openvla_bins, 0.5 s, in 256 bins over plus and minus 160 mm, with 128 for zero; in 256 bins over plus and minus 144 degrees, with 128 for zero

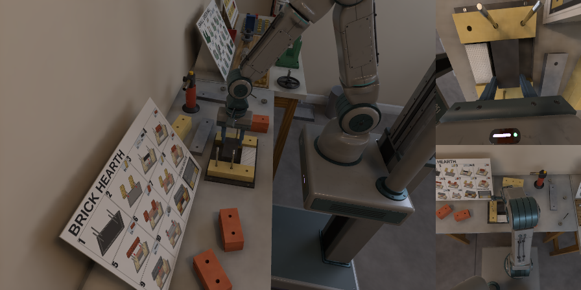R 49 -16 939, -6 73 69, -99 -15 7, 48. Base. Camera 683, 6 -73 -68

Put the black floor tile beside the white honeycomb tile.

127 135 136 128 128 128 88 128 128 128
